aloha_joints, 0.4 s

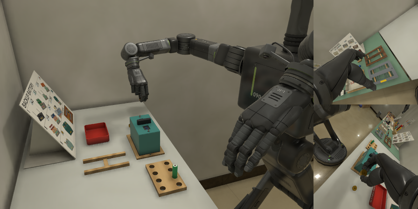R joints 111 83 -112 87 130 -86 -88, 360 -444 162, 0 0 -100, 1 100 0, 16, tips 16 31 124, 24 63 125, 7 62 125, -10 43 56, -22 41 51. L joints 89 62 -50 118 77 -102 48, 418 281 340, 0 0 -100, -100 0 0, 96, tips 15 12 123, 21 -106 124, 4 -106 125, -13 -107 122, -28 -104 102. Torso joints 354. Base. Camera 751 561 627, -38 -82 -42, -91 42 0
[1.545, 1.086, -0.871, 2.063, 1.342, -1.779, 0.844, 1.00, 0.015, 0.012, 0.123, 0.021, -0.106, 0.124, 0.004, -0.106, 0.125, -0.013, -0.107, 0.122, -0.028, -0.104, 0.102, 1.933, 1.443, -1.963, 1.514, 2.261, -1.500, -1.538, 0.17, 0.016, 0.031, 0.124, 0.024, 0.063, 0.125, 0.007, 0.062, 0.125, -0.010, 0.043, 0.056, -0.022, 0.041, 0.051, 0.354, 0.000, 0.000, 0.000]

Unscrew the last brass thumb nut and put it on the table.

[1.545, 1.086, -0.872, 2.062, 1.342, -1.779, 0.844, 1.00, 0.015, 0.012, 0.123, 0.021, -0.106, 0.124, 0.004, -0.106, 0.125, -0.013, -0.107, 0.122, -0.028, -0.104, 0.102, 1.802, 1.590, -2.019, 1.586, 2.219, -1.170, -1.408, 0.02, 0.017, 0.044, 0.120, 0.023, 0.056, 0.123, 0.006, 0.055, 0.122, -0.010, 0.043, 0.055, -0.021, 0.041, 0.051, 0.354, 0.000, 0.000, 0.000]
